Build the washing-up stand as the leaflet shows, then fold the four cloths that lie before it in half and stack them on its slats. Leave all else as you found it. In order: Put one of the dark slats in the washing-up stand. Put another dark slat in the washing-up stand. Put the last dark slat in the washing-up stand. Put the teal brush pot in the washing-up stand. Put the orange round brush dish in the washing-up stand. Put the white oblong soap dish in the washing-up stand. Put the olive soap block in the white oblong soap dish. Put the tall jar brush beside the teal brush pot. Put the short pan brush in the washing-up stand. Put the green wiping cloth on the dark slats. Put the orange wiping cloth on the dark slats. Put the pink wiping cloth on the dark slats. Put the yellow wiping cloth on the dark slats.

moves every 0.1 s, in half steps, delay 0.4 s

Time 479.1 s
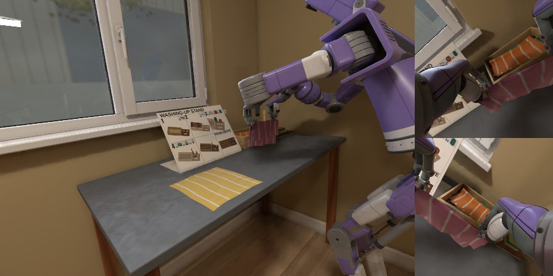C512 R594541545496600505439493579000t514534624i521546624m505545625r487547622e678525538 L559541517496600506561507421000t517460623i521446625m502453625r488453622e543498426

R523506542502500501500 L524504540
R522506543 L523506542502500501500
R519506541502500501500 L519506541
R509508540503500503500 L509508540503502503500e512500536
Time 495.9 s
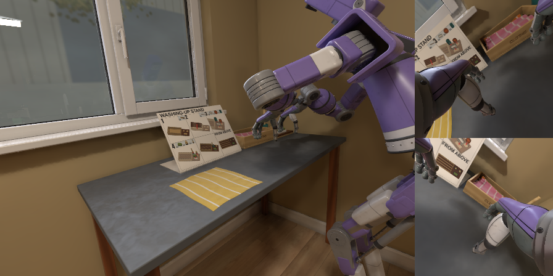C512 R605555515499600501437499578076t515501624i521592626m504592625r487593622e683536528 L569555486500600501563501423076t515499625i521408626m504408626r488407621e545500402

B499522501
B499525502
B499527502
B499529502
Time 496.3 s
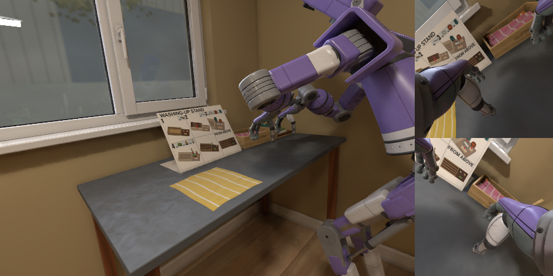C512 R600555511499600501437499577076t515501624i521592626m504592625r487593622e678536524 L564555482500600501564501423076t515499625i521408626m504408626r488407621e540500398

B499532502
B499533502
B499535502
B499536502
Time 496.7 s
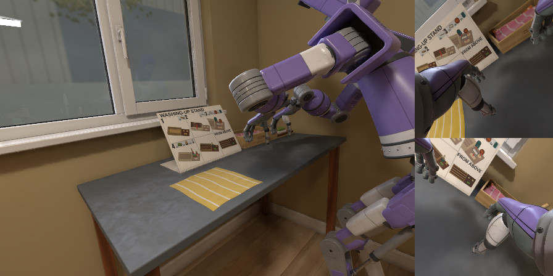C512 R591555503499600501436499577076t515501624i521592626m504592625r487593622e670536517 L555555474500600501564501423076t515499625i521408626m504408626r488407621e533500391

B499537502
B499538502
B499539503
B498539503
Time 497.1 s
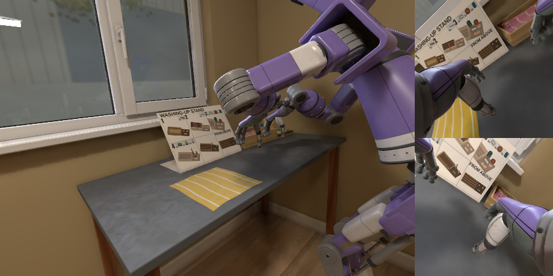C512 R579555493499600501436499577076t515501624i521592626m504592625r487593622e658536508 L544555464500600501564501423076t515499625i521408626m504408626r488407621e522500380

B498540503
B499539502
B499539502
B498538502
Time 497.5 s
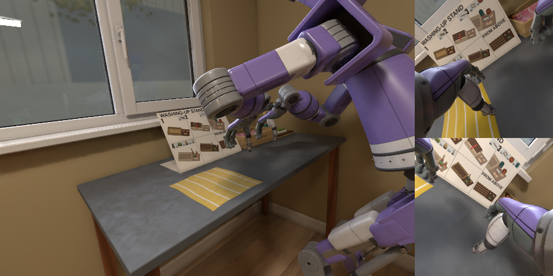C512 R566555482499600501435499576076t515501624i521592626m504592625r487593622e645536497 L531555452500600501565501424076t515499625i521408626m504408626r488407621e510500369

B498538503
B499536503
B499535502
B499534502
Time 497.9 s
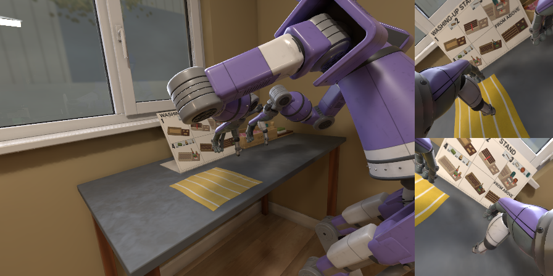C512 R552555470499600501435499576076t515501624i521592626m504592625r487593622e632536486 L518555440500600501565501424076t515499625i521408626m504408626r488407621e497500356

B499532502
B499530502
B499527502
B499525502
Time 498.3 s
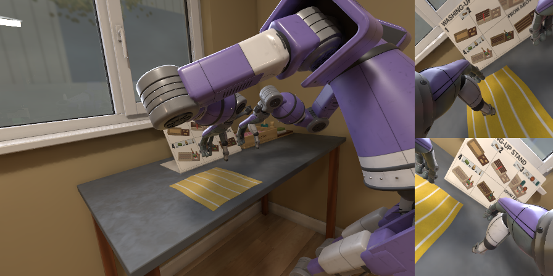C512 R540555459499600501434499575076t515501624i521592626m504592625r487593622e619536475 L506555428500600501566501425076t515499625i521408626m504408626r488407621e486500345

B499523501
B499521501
B499518501
B500514501
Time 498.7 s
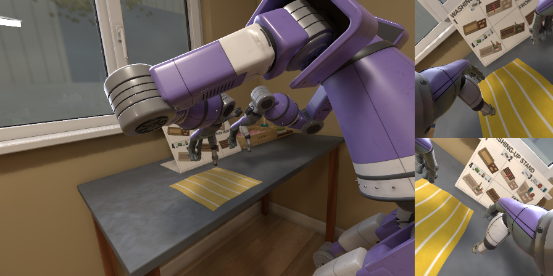C512 R530555450499600501434499575076t515501624i521592626m504592625r487593622e609536466 L496555419500600501567501425076t515499625i521408626m504408626r488407621e476500335

B500511501
B500508501
B500506500
hold
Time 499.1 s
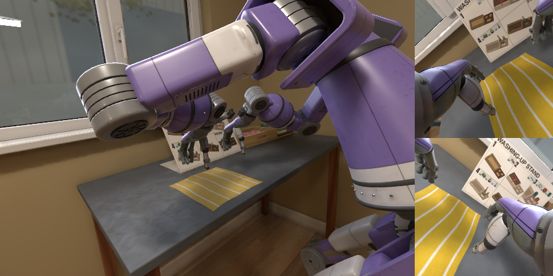C512 R524555443499600501433499575076t515501624i521592626m504592625r487593622e602536460 L490555413500600501567501426076t515499625i521408626m504408626r488407621e470500328

hold
hold
hold
hold
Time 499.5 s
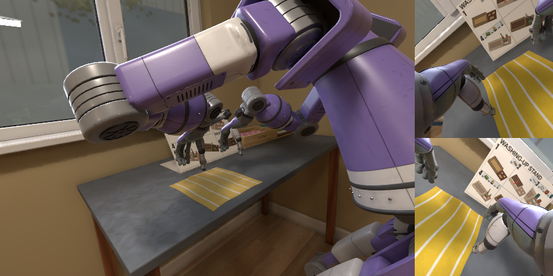C512 R521555441499600501433499575076t515501624i521592626m504592625r487593622e599536457 L487555410500600501567501426076t515499625i521408626m504408626r488407621e467500325

R500504500 L500504500
R500510500 L500510500
R500520500 L499520499
R500530500 L499528499
